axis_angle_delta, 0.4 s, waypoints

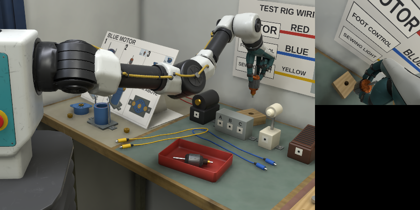R 471 -753 1046, -1 0 -100, 65 -76 -1, 29, tips 15 23 124, 24 67 126, 6 68 125, -10 42 56, -22 42 51. Base. Camera -841 -312 1477, 92 -7 -38, -7 -100 2

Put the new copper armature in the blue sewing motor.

position: -0.6 0.5 0.6; rotation: -0.73 -0.68 -0.10 0.4; gripper: 1.5; thumb: 0.2 2.8 -0.9; index: -0.2 -1.6 -0.5; middle: -0.1 -1.3 -0.5; ring: 0.0 0.0 0.0; little: 0.0 0.0 0.0
base: -5.0 8.2 -4.2
